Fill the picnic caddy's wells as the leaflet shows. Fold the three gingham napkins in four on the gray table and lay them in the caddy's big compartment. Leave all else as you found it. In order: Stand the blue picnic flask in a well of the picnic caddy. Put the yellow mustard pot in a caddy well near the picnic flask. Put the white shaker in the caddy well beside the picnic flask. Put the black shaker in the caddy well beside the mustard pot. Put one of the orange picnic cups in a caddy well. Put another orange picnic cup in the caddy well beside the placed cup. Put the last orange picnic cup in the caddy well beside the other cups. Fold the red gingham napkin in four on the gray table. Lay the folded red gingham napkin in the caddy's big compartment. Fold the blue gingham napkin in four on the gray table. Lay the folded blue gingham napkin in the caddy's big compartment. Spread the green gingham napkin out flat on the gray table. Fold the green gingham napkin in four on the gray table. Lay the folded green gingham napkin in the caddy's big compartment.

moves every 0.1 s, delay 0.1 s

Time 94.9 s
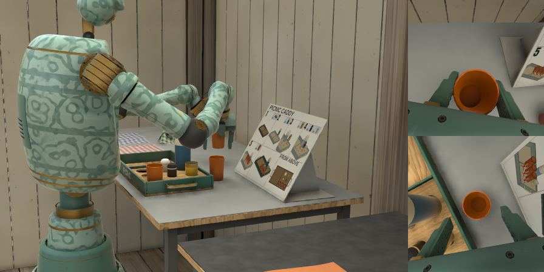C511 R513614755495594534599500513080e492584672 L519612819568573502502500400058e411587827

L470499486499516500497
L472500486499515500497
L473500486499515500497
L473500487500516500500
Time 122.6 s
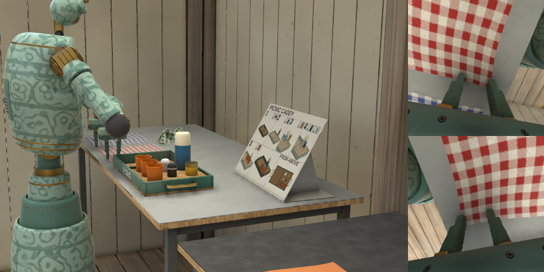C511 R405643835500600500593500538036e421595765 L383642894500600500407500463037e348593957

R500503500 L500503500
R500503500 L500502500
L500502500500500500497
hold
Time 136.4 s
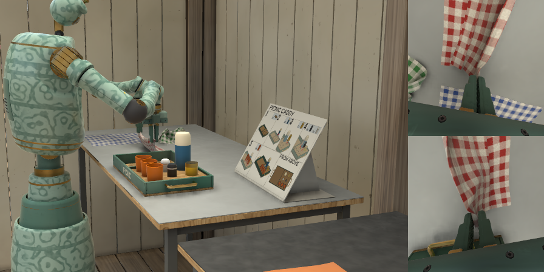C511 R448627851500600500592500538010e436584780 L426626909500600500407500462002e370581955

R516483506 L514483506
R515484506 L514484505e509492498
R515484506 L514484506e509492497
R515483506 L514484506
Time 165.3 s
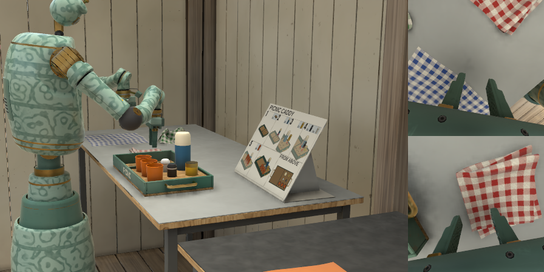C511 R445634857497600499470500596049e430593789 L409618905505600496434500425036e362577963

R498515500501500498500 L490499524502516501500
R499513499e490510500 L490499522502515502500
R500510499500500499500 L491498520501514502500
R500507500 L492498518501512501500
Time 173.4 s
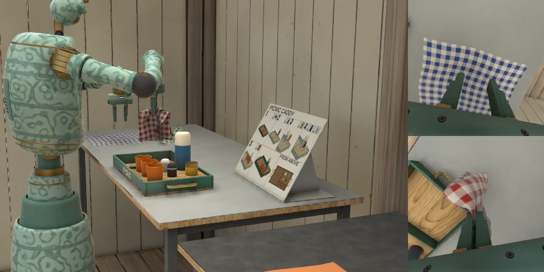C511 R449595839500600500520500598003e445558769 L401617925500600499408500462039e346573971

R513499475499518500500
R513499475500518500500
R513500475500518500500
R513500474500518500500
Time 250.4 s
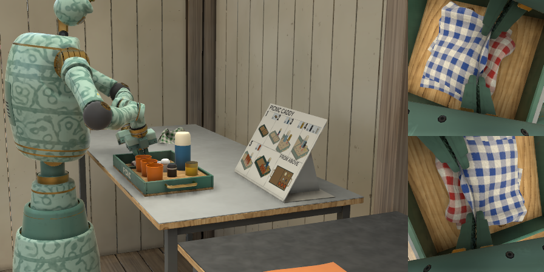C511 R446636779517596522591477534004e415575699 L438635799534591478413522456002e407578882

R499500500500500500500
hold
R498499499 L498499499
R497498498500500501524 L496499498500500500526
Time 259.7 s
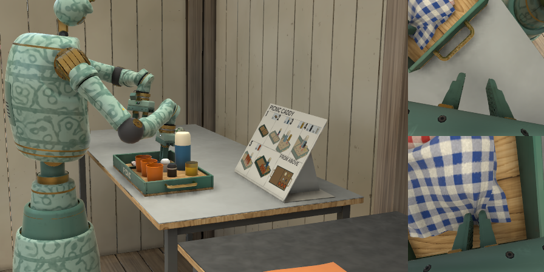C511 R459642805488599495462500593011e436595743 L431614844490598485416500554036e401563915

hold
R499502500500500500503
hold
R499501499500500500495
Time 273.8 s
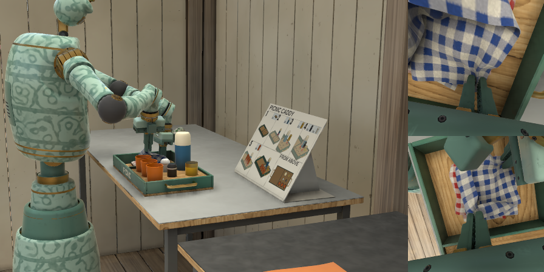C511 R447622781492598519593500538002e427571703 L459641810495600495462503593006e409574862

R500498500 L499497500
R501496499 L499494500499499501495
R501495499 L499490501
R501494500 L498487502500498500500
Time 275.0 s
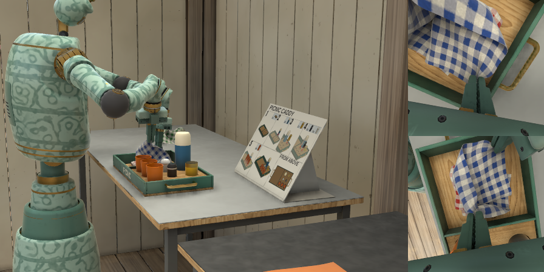C511 R450613780492598519593500538002e429566702 L454626815493599490439504579002e412570875

R502494499 L495491504499493502500
R501496499 L497496502500497501500
L499499501
hold
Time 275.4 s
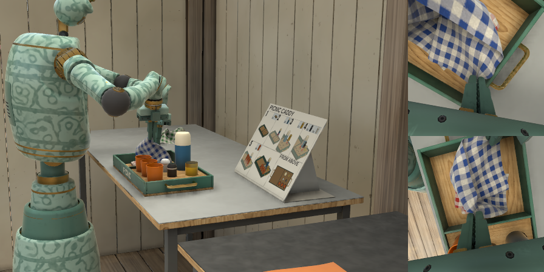C511 R451610780492598519593500538002e430565702 L452623816492599488433503574002e412569880

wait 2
R500499500 L499497500500498500500
R501497500 L499495500500495500500
R502494500 L498492502500492500500
R503492499 L496489503499490501500
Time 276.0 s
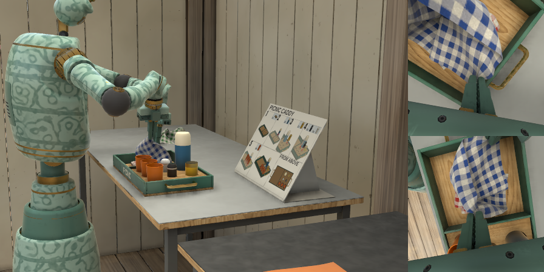C511 R451610780492598519593500538002e430564702 L452622816492599488430503572002e412568880

R503490499501500500500 L495485503499487501500
R504488499 L495482503499485501500
R505486499501500500500 L494479503499483501500
R506485498 L494478504499481502500
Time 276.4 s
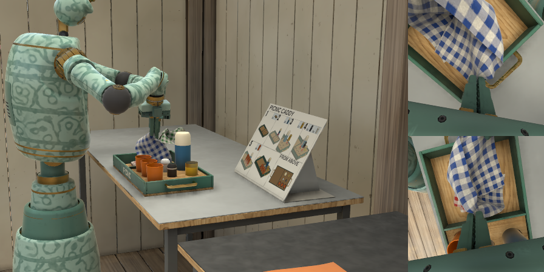C511 R453606780492598520593499538002e431562702 L451616818494599486418504558002e413565885

R506484498501500499500 L494476505499481501500
R505483499 L494476505498481501500
R505483499501500500500 L493476505498481501500
R506483499501500500500 L494476505498482501500
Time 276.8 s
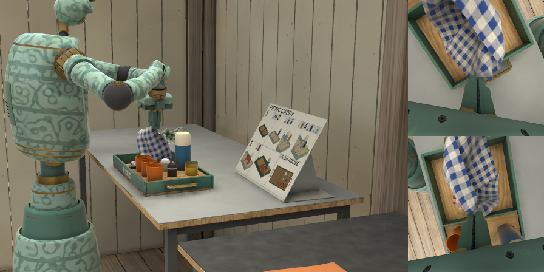C511 R455599779493597522593498538002e432559702 L448606820498598482406504533002e413559892

R505484499501501499500 L495477505499484501500
R504484499501501499500 L495478505499486501500
R503484500 L496479505498488500500
R503484501501500500500 L497479505498489500500
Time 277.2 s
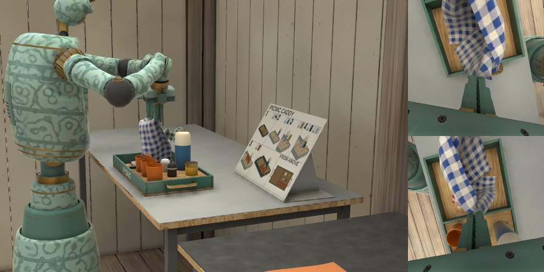C511 R458592779494597523593497537002e433557702 L446596822502598480400503508002e413551897

R503483500502500499500 L498479505498490500500
R503482500 L497478505498491500500
R502480500502500499500 L497477504498491499500
R502479500502500499500 L497476504499490499500
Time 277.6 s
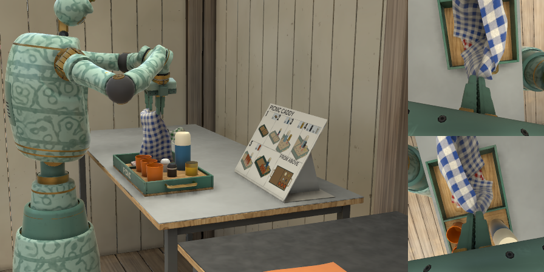C511 R459585779495597525593495537002e434554702 L445587824505597477400504493002e412545902

R502479500502501499500 L497476504499490499500
R502479500502501499500 L498476505498491498500e496485509
R502479500 L498476505498491498500e496487508
R502479500502500499500 L498477505498491498500
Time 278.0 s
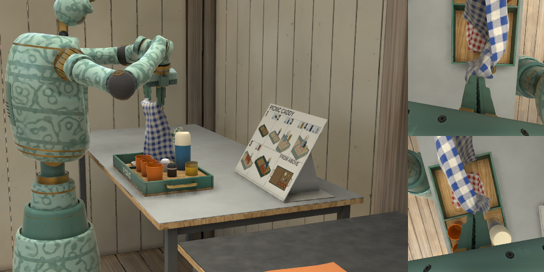C511 R460576779497596528593493536002e435551702 L444577826511596476402506479002e411537905

R502480501502501499500 L498478505499492497500
R502481500502501499500 L498479505499493497500
R502482501502500499500 L498481506499494498500
R502484501502500499500 L497483507499494498500
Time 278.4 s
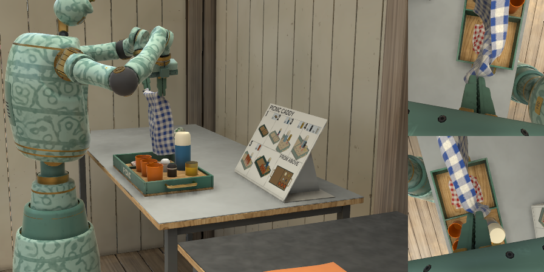C511 R461567779498595531593491535002e436548703 L443568828518595476406509467002e409530908

R502487501501501499500 L497486507500495498500
R502490501501501498500e503500503 L497489508500496498500
R503493501501501498500 L497492508500497498500
R503495502501501499500 L497495509
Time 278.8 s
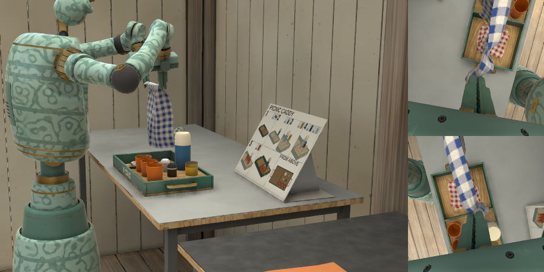C511 R462562779500594533593488534002e438546704 L442562831523595476409512460002e407525911

R502497505501500498500 L497497511501499499500
R501498510501500498500 L497499513501499498500
R500499514 L497499515
R500498517500501498500 L497499517501500499500
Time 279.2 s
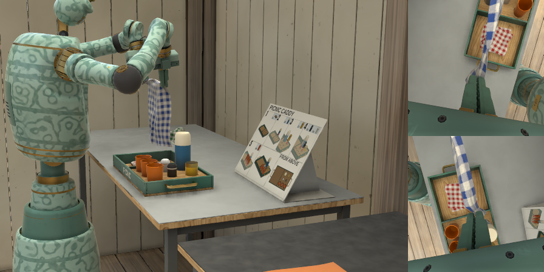C511 R463560781502594534593486533002e439547706 L441560835526594478410514458002e404524915

R500498520501501498500 L499499520501500499500
R499499521501501498500 L499499521501499498500
R499499523 L499499523
R499498524501500498500 L499499524501499498500
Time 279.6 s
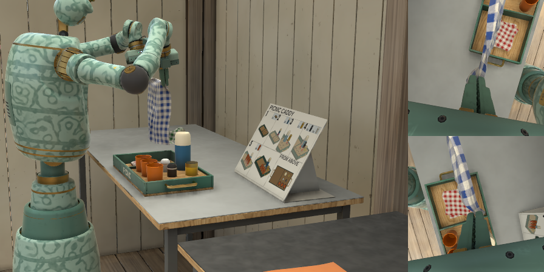C511 R463560791505594535593483532002e446548714 L440560845528594479411517458002e398525923

R499499525501500498500 L500499525
R500499525501501498500 L501499525501500499500e486509518
R500499525 L501499526501500499500
R500499526501501498500 L501499527501499498500
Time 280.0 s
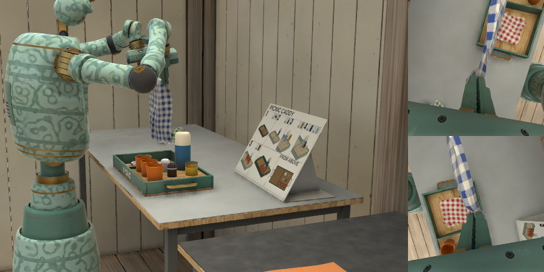C511 R463560800507593535593481531002e451548721 L440560854530593480412519457002e393527929

R500498526e512503525 L501499527
R500498526501500498500 L501499526501499498500
R501499525 L502499525
R502499524501501498500 L503499525501499499500
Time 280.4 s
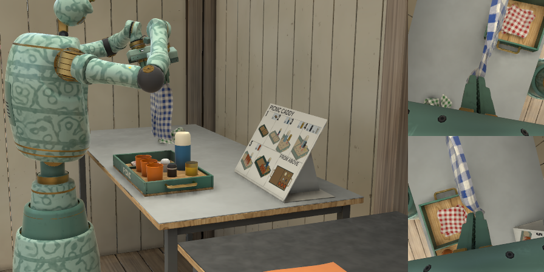C511 R463559811509593536593479531002e456549732 L441559866532593481413522457002e386530935

R502499523 L503499524501499499500
R502499522501501498500 L503499523501499498500
R502500521 L503500522
R503500521501500498500 L503500521500500498500
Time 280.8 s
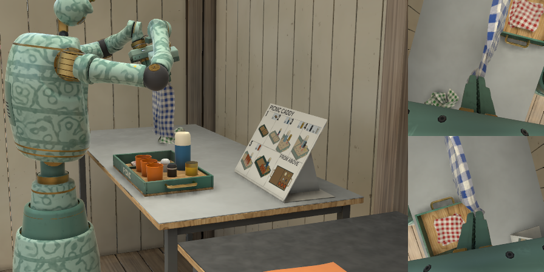C511 R464559822512592537593476529002e459548741 L442559876534592482413524456002e380532939

R504501521e504506522 L504501521501500498500
R506502522501501498500 L506503522501499498500
R507504523 L507504523
R507506523501501498500 L507505524501499498500
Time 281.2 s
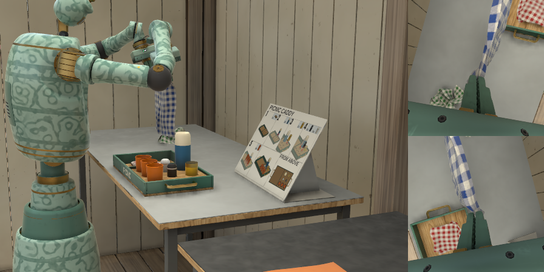C511 R466560831514592538592474529002e461550750 L444560885537591483414526456002e376534943

R507507523 L508506524
R508507523501500498500 L508507523501499498500
R509507523501500498500 L509507523501499498500
R509508523501501498500 L509508523
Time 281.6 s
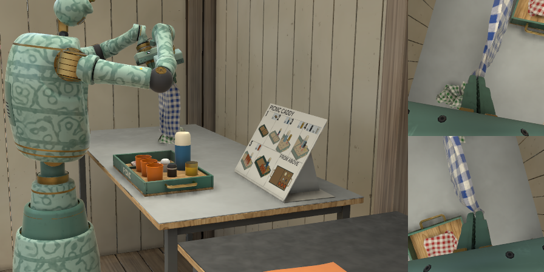C511 R470563841516591538592472528002e461552760 L448563896539591484415528455002e372538945

R508508521501501498500 L509507522501499498500
R508508520501501498500e496512520 L508507520
R507507518501501498500 L507506518501500498500
R507506516501500498500 L507507516
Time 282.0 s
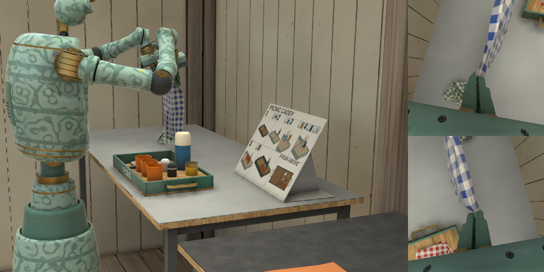C511 R474567851518590539592470527002e460556769 L451566905541590485416531455002e369541946

R506505513501500498500 L506505514500499499500
R505505511 L504504511500499499500
R503504508 L503503507
R501501504 L502502504
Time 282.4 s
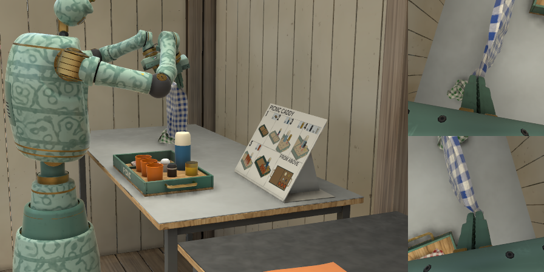C511 R476570857520590539591468526002e458559775 L454569911542590486417532455002e368544946

R500500502
hold
L499499500
hold
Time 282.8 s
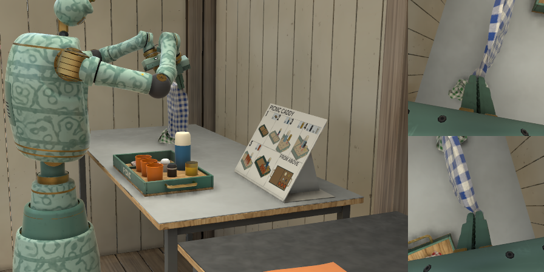C511 R477570858520590539591468526002e458559776 L455569912542590486417532455002e368544946

R500499499
hold
R500499499
R500499499
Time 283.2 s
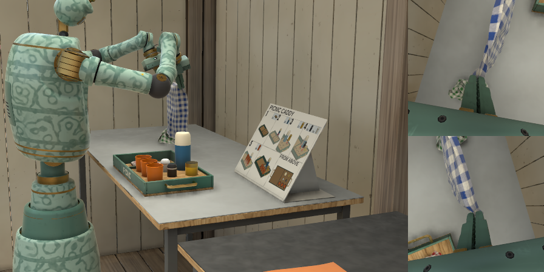C511 R477570858520590539591468526002e458559776 L455569913542590486417532455002e368544946

hold
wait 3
Re497507504
Re493515510
Re490519514
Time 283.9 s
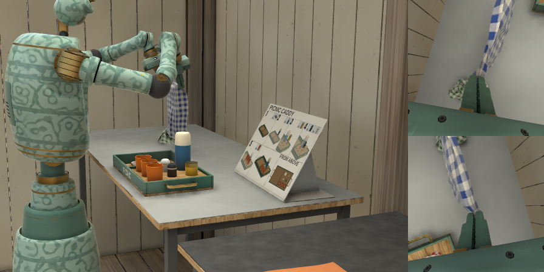C511 R477570858520590540591468526002e458560776 L455569912542590486417532455002e368544946

Re489519516
R499502499e491516513 L499502500
R499505499 L499505500
R499509499 L499509499
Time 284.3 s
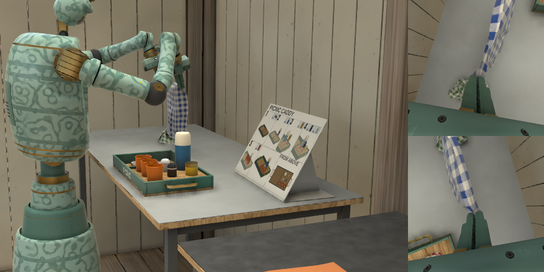C511 R477570858520590540591468526002e454568782 L455570913542590486417532455002e368544946

R498514499 L498514498
R497519499 L497518499
R496521499 L496522499
R496522498e490520497 L495522498
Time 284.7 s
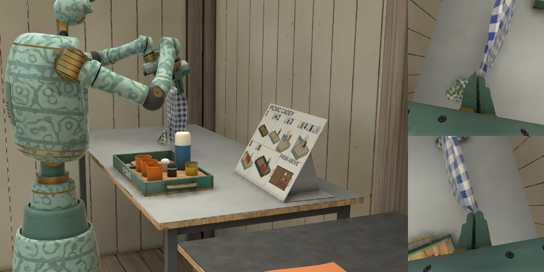C511 R476576857520590539591468526002e452573782 L454576912542590486417532455002e366547946

R496522498 L495522498
R493521498 L494521498
R491520497 L491520496
R488519494 L487519495500500499500
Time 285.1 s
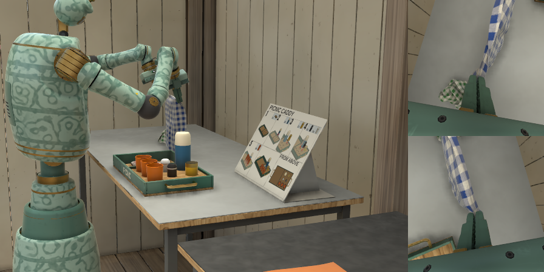C511 R474586857520590539591468526002e448580780 L452585911542590486417532455002e364552947

R483519493501500499500 L483519494
R479520492e486521489 L479519492
R477521490e485521488 L476520490501500499500
R475521489500501500500e485520486 L474521489
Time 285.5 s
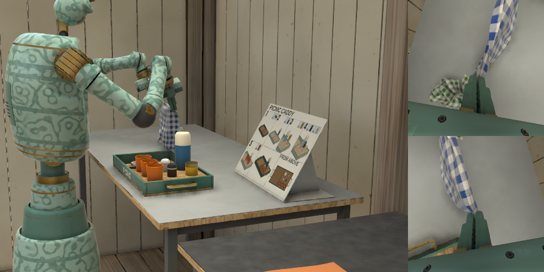C511 R468595854521589540591466526002e443588776 L445594909543589486417533455002e357555948

R473521489500501499500e485519485 L473521489
R472521489e484519485 L472521489500499500500
R473521489e482518485 L472521489500499499500
R474521489500500499500 L473520490
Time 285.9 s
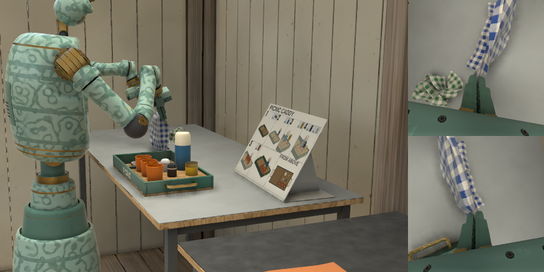C511 R457604849523589540590465525002e436597769 L434603904544589487418534454002e348557949

R475520490 L475520490
R476520491 L476521490501500500500
R478520491500501500500 L478520491501500499500
R479521491 L478520492
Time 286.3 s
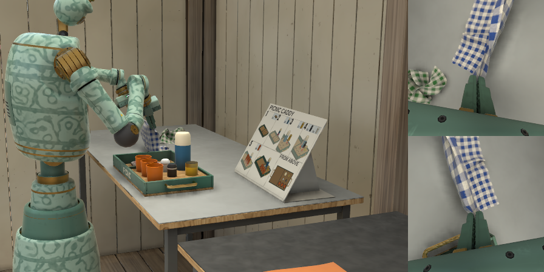C511 R446613845524588541590464525002e428604763 L423612900545588488418535454002e340559949

R478522491501500499500 L477521491
R478522491 L477522491500499499500
R478521491500500499500 L478522491
R478521492500501499500 L478521491501500499500
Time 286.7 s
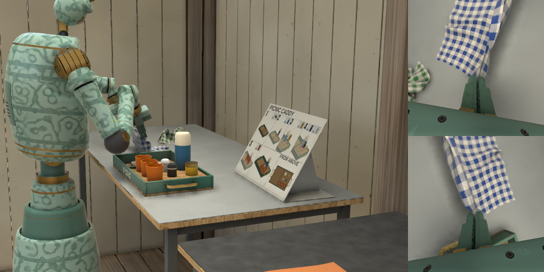C511 R437622841525588541590463524002e421608755 L414621896547588488419537454002e334560948

R479521492 L479520492
R481520492500500499500 L480519492
R482518492 L482518493
R484516493 L484516494
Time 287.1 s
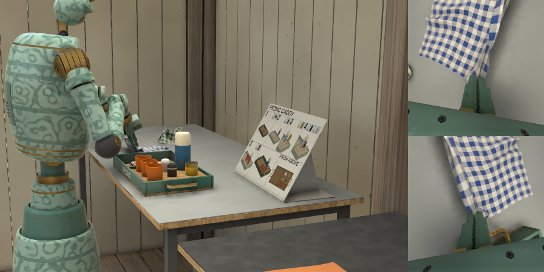C511 R428631838526587541589462523002e414611748 L405630892548587489420538454002e329563947

R487514495 L486514495500499499500
R489512495 L488512496
R491510496 L490511496
R492509497501500500500 L493508497
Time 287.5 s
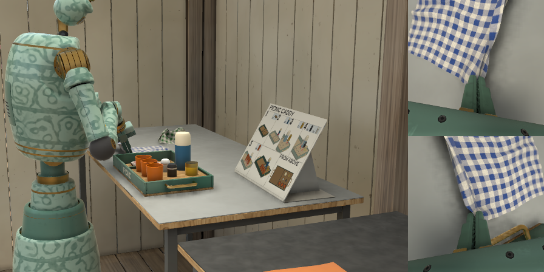C511 R422637835527587541589462524002e410611744 L399637890548587489420539453002e326565946

R494507497 L494506497
R496504498 L496504498
hold
hold
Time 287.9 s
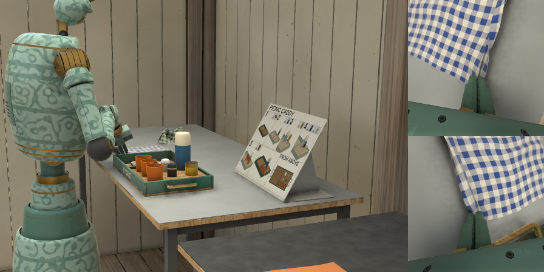C511 R419640834527587542589462523002e408611741 L397640889548587489420539453002e326566945

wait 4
R500500501
hold
hold
L499499500
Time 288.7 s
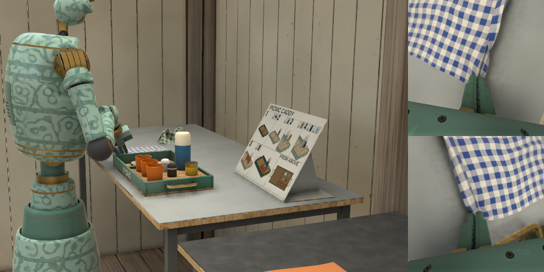C511 R419641834526587542589462523002e408611742 L397640889548587489420539453002e326566945

R498499499499500502500 L498499499499501502500
R497499498498499504526 L497499499498502505526
R496500498497497506500 L496500499498503507500
R496500498497497508528 L495500498497503508513
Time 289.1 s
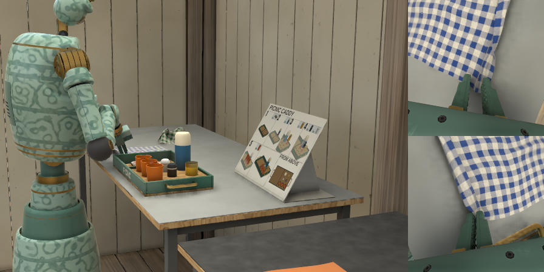C511 R418640834522589540591466525019e408611742 L396640888544589487418534454028e326565946

R494501498496497510500 L494501497496503509500
R493502497496496510500 L493502497496503510500
R492502497496496511500 L493502497496504511500
R492503496496496511503 L492502497496504511503
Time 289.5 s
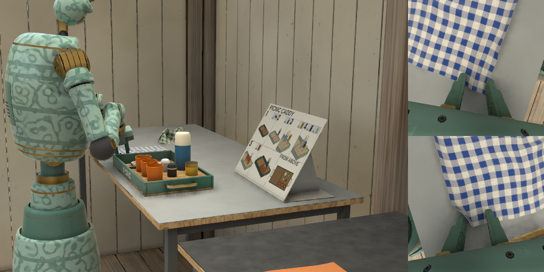C511 R416641833508593536593480532032e410611744 L393640887531593480412520457032e328564947

R492503497496497510500 L492503497496503510500
R491502496496497508500 L491502496496503508500
R489500496497498506500 L489500495497502506500
R488499495498498505500 L488499495498502505500
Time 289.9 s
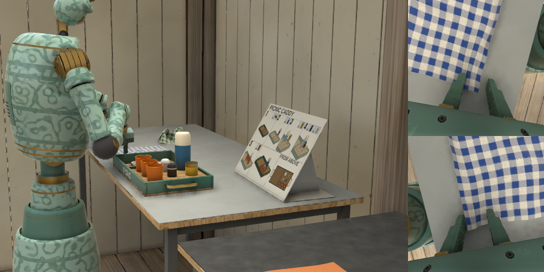C511 R411642831492595530593496537035e413610745 L389641886516595473408504461035e331564947

R488499495499499504500 L489499495499501504500
R491497496499499502503 L491497497499501503503
R497489499e502501504 L496489499
R502480501 L502480501
